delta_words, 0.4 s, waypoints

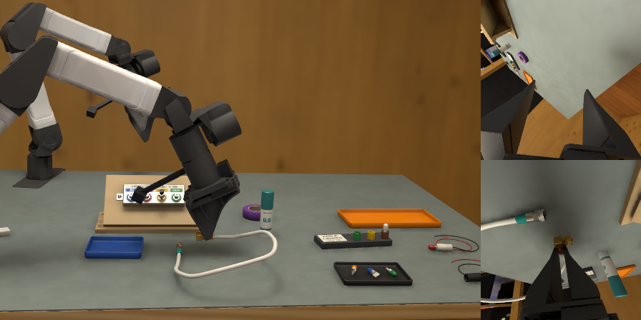R -45 399 1068, 45 89 4, -2 -4 100, 9. L -240 311 1556, 58 69 -43, -2 54 84, 75. Camera 1255, 1 23 97, 100 -5 0

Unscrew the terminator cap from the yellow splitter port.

R close 4 L right 0
